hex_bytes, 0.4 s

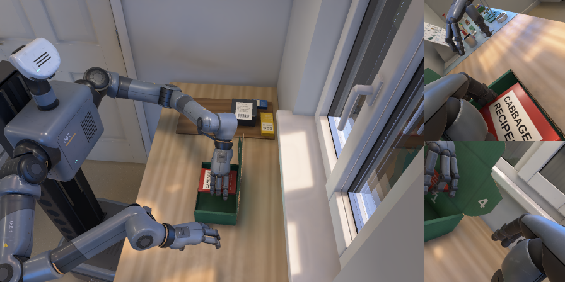R -42 937 431, 24 97 5, 94 -25 23, 94, tips 17 -8 123, 29 101 125, 6 102 124, -18 102 121. L 18 963 681, 0 100 1, 10 -1 100, 96, tips 17 12 122, 28 -100 125, 6 -101 124, -20 -127 112. Base. Camera 1896, 0 74 67, 100 0 0

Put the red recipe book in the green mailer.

80080080080080080006E8008008008008008008008008008008008007C17FD936800800800289800800800800800800800800800800800800800800800
